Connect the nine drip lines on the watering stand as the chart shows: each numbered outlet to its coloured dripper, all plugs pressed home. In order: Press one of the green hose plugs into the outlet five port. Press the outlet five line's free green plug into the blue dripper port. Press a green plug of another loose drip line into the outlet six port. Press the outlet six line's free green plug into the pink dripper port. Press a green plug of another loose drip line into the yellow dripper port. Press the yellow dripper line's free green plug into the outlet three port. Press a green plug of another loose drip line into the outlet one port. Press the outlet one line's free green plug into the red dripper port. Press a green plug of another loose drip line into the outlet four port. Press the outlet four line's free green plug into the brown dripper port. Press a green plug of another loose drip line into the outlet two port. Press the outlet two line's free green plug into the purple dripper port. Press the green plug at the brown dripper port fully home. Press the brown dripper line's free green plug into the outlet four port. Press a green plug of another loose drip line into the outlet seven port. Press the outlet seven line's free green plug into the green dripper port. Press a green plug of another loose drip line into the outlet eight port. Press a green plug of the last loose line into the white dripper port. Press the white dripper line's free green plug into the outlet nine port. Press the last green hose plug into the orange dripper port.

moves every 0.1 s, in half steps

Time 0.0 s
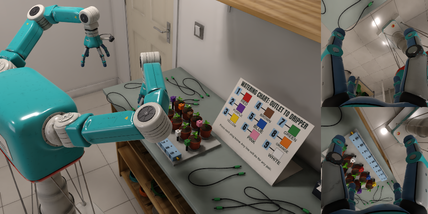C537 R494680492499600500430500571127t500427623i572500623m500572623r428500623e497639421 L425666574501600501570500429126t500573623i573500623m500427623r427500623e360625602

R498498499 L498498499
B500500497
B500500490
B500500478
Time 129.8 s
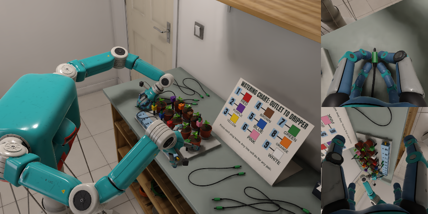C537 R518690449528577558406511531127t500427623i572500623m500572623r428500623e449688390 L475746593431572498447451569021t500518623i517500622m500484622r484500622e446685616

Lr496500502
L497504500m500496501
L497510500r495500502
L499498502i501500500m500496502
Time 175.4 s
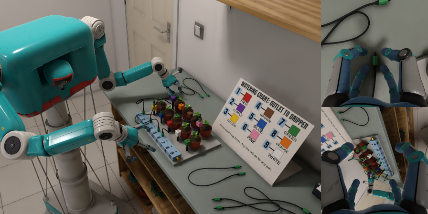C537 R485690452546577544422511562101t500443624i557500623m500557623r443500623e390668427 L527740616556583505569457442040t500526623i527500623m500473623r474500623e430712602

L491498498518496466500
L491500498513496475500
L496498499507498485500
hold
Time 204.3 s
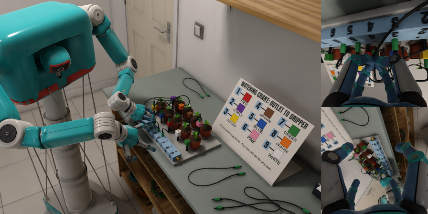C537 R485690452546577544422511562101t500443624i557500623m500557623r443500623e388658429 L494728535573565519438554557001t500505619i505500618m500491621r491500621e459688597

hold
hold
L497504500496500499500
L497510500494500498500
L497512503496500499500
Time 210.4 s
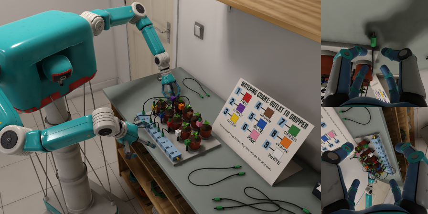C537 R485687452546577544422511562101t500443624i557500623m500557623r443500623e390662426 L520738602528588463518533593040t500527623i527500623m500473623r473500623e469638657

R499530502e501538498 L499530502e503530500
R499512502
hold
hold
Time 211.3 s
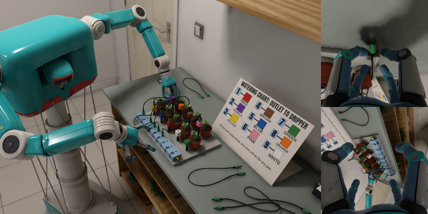C537 R485690452546577544422511562101t500443624i557500623m500557623r443500623e390667426 L521742602528588463518533592035t500524623i524500623m500476623r476500623e469642656

L500508497500506500500
L500508497500506500500m500498501r498500501
L500508497500506500500
L500508497
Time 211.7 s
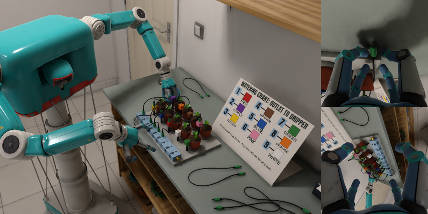C537 R485690452546577544422511562101t500443624i557500623m500557623r443500623e390667426 L521744601527588461522533592034t500524623i524500623m500477623r477500623e470644656

L500508497500504500500
L498510499500506500500
L500510500
L499496502500500500500
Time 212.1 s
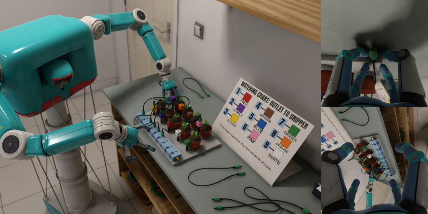C537 R485690452546577544422511562101t500443624i557500623m500557623r443500623e390667426 L521746600526588460525533591033t500523623i524500623m500476623r476500623e470646655

L497496500
hold
hold
hold
hold
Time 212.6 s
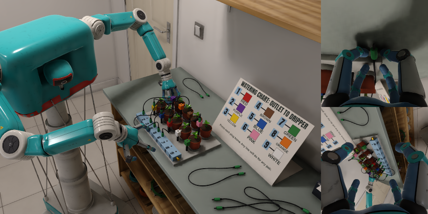C537 R485690452546577544422511562101t500443624i557500623m500557623r443500623e390667426 L521745600526588461525533591034t500524623i524500623m500476623r476500623e470646655

L492500509500504500500t500497500i497500500m500502500r503500500
L486500517t500497499i495500499m500504499r504500499
L490502515t500494498i491500497m500509497r509500497
L496502505t500494497i490500496m500510496r510500496
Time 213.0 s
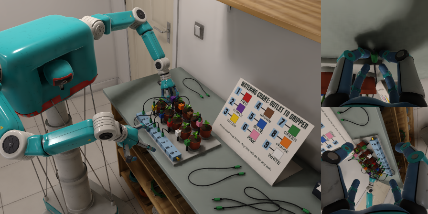C537 R485690452546577544422511562101t500443624i557500623m500557623r443500623e390667426 L519746603525588460526533591027t500520622i519500622m500480622r480500622e469645656

Lt500494498i491500497m500509497r509500497
Lt500495498i493500497m500507497r507500497
Lt500495498i493500497m500506498r506500497
L499498502t500494498i492500496m500505498r505500498
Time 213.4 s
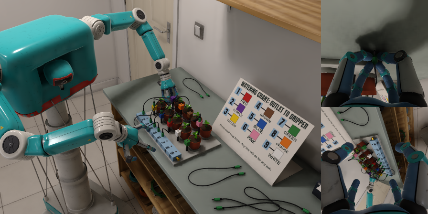C537 R485690452546577544422511562101t500443624i557500623m500557623r443500623e390667426 L519746603525588460526533591014t500516621i514500621m500489619r488500619e469645656

Lt500496499i494500498m500501500r502500500
Lt500498500i497500499m500499501r500500501
hold
L499496502
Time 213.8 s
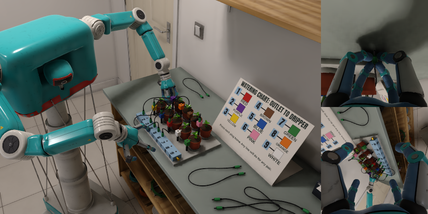C537 R485690452546577544422511562101t500443624i557500623m500557623r443500623e390667426 L519746603525588460526533591013t500516621i513500621m500489619r488500620e469645656

L499490502t500496499i496500499m500501500r502500500
L500488500
L498492499i495500498m500502500r503500499
Li494500498m500502500
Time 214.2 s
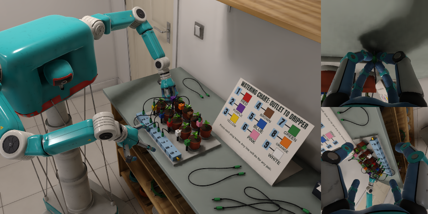C537 R485690452546577544422511562101t500443624i557500623m500557623r443500623e390667426 L519745603525588460526533591012t500515622i514500621m500490619r490500620e469644656

Lt500496498i493500497r503500499
Lm500502499
L504496508501506498500
L509492520503518500500t500495498i493500497m500502499r502500499
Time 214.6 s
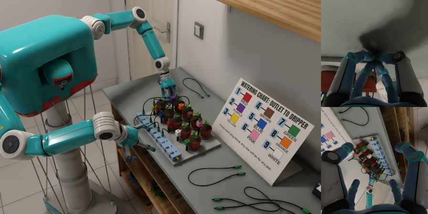C537 R485690452546577544422511562101t500443624i557500623m500557623r443500623e390667426 L519745603524588460528533590010t500514622i513500622m500491619r491500619e469644656

L513488529503528500500e485518509
L514486530502534501500i492500496r502500499e477524512
L516486534502536501500t500495498m500502499r502500499e481532507
L527490543501538498500i491500496r503500499
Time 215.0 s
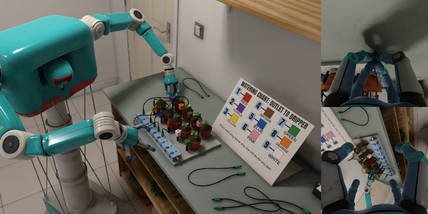C537 R485690452546577544422511562101t500443624i557500623m500557623r443500623e390667426 L522743609514589457548532582009t500514622i513500622m500492619r492500619e465648658

L535498552500542497500
L533502554497544497500t500494498m500503499
L525506549496540499500
L513510537497524500500
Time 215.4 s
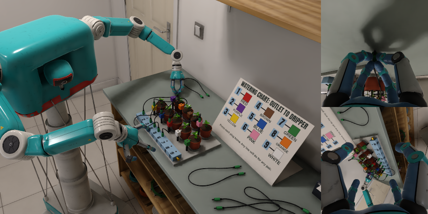C537 R485690452546577544422511562101t500443624i557500623m500557623r443500623e390667426 L529743620501588453570533563007t500513622i513500622m500492619r493500619e467658654

L505512525500510500500t500494497i490500495r503500498
L501510514
L499506504i489500494m500503498r504500498
L499502502
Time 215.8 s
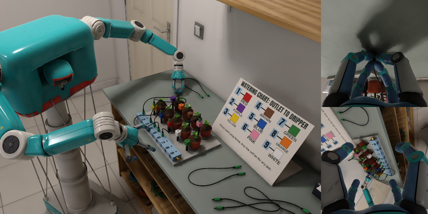C537 R485690452546577544422511562101t500443624i557500623m500557623r443500623e390667426 L529746624499588453573533560007t500513622i513500622m500493619r493500619e468661652

hold
hold
hold
Lt500495497i490500495m500502499r502500499
Lt500500499i497500497m500496501r496500501
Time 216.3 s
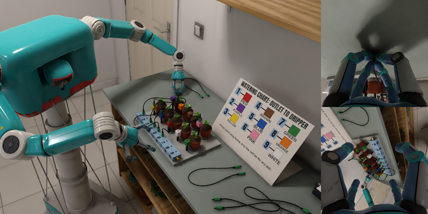C537 R485690452546577544422511562101t500443624i557500623m500557623r443500623e390667426 L529746624499588453573533560007t500513622i513500622m500493619r493500619e468662652

L500490500500498500500t500507501i505500500m500488504r488500504
L500482500i506500501r488500504
L499472502t500514501i515500501m500484503r484500503
L497470500t500510500i511500501
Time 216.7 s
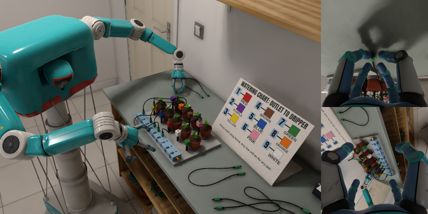C537 R485690452546577544422511562101t500443624i557500623m500557623r443500623e390667426 L529743624499588453572533561026t500521623i519500623m500481622r481500623e467659654

L497478500t500506501
Lt500501500r496500500
hold
L500498500
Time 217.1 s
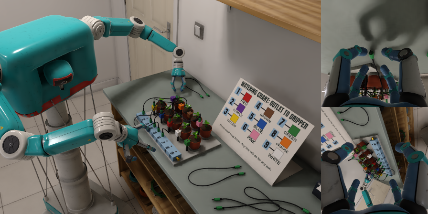C537 R485690452546577544422511562101t500443624i557500623m500557623r443500623e390667426 L529740624499588453572533561040t500527623i527500623m500473623r474500623e467657655

hold
hold
hold
hold
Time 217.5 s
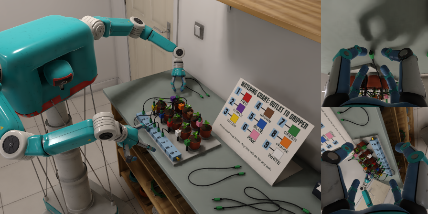C537 R485690452546577544422511562101t500443624i557500623m500557623r443500623e390667426 L529740624499588453572533561040t500527623i527500623m500473623r473500623e467657654

hold
hold
hold
hold
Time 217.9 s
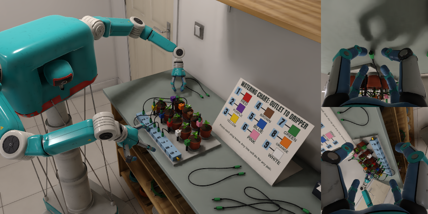C537 R485690452546577544422511562101t500443624i557500623m500557623r443500623e390667426 L529740624499588453572533561040t500527623i527500623m500473623r473500623e467657654

hold
L500470497
L498446493506500499500e503448515
L497444482533500501500
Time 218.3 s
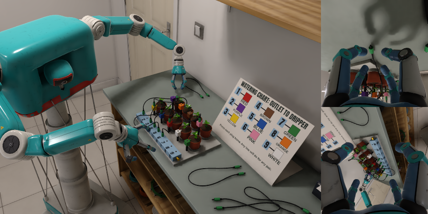C537 R485690452546577544422511562101t500443624i557500623m500557623r443500623e390667426 L530735623499589455572532561040t500527623i527500623m500473623r473500623e467652656

L492460472561500504500
L491476467577500504500
L493492468584498502500
L497506472587496499500
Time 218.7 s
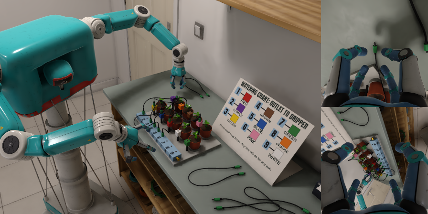C537 R485690452546577544422511562101t500443624i557500623m500557623r443500623e390667426 L528730618497600505572498570040t500527623i527500623m500473623r473500623e476642650

L499516473585496498500
L498524475579498498500
L497530482567498498500
L496538489543500499500
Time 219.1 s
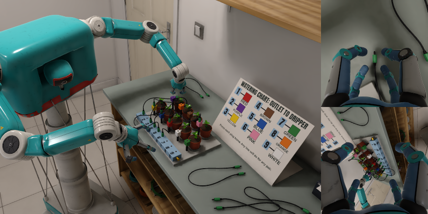C537 R485690452546577544422511562101t500443624i557500623m500557623r443500623e390667426 L528735614498582558570459559040t500527623i527500623m500473623r473500623e487658632

L497540495518500500500
L496526499
hold
hold
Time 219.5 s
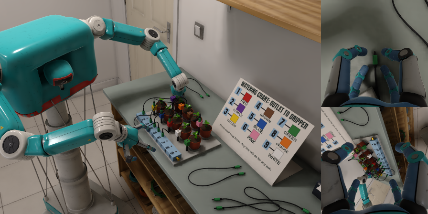C537 R485690452546577544422511562101t500443624i557500623m500557623r443500623e390667426 L528740613499576565570454556040t500527623i527500623m500473623r473500623e488663627

hold
L501504498499496502500t500496500i496500500m500504500r505500500
L504510498499494502500
L504524498498496499500t500496500i496500500m500504500r505500500
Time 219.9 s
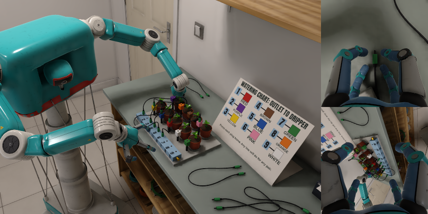C537 R485690452546577544422511562101t500443624i557500623m500557623r443500623e390667426 L528742613496577564569455557035t500524623i525500623m500475623r476500623e488664625

L500536500t500496500i495500500m500505500r505500500
L497532500t500496500
L497520500t500497499i495500498m500503499r504500499
L497518503t500494497i490500496m500506498r507500497
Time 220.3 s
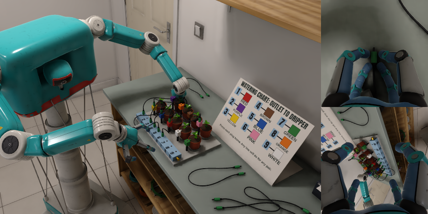C537 R485690452546577544422511562101t500443624i557500623m500557623r443500623e390667426 L528746613497577564568455558021t500519623i520500623m500485620r485500621e488667623

Lt500491496i487500494m500508497r509500496
Lt500493497i490500496m500505499r506500498
Lt500496499
Lt500504504i509500505m500491505r491500505
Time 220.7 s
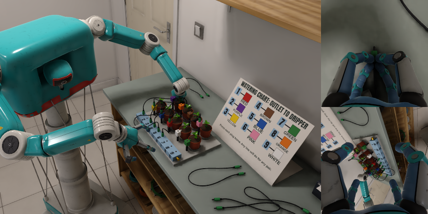C537 R485690452546577544422511562101t500443624i557500623m500557623r443500623e390667426 L529747612497577564568455558009t500512619i510500618m500489619r490500619e488668623

L495502506502498501500t500504502i503500502m500497502r498500502
L494496508t500496498i493500497m500507498r508500497
L495498509502500501500t500487492i480500488m500517491r517500490
L498500506502500501500t500483490i476500484m500523485r523500484
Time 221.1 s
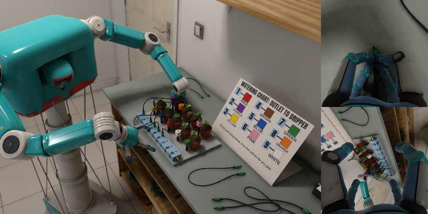C537 R485690452546577544422511562101t500443624i557500623m500557623r443500623e390667426 L528747613496577564568455558006t500509618i508500618m500490619r490500620e487667623

Lt500489493i481500488m500521486r522500485
L499500502t500494497i485500491m500518489r520500488
Lt500493496i484500490m500519487r521500486
Lt500492496i483500489m500520486r522500485
